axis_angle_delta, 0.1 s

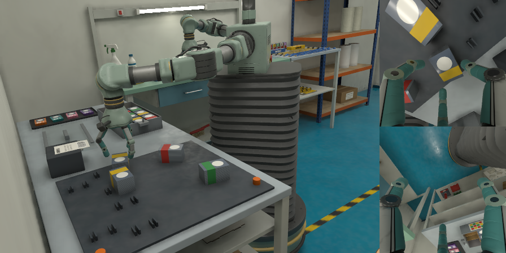R 384 -203 199, 0 0 -100, 10 100 0, 142, tips 0 -82 147, 71 41 147, -71 41 147. L 343 709 81, 0 0 -100, 86 52 0, 81, tips 0 49 147, 42 -24 147, -42 -24 147. Base. Camera -177 1504 478, 31 -89 -34, -95 -31 -8

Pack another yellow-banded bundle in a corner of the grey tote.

right position: 0.0 0.0 0.0
left position: 0.0 -0.2 0.0; rotation: 0.28 -0.79 0.55 0.1; gripper: 8.1; thumb: 0.0 0.0 0.0; index: 0.0 0.1 0.0; middle: 0.0 0.0 0.0
base: 0.0 0.0 0.0
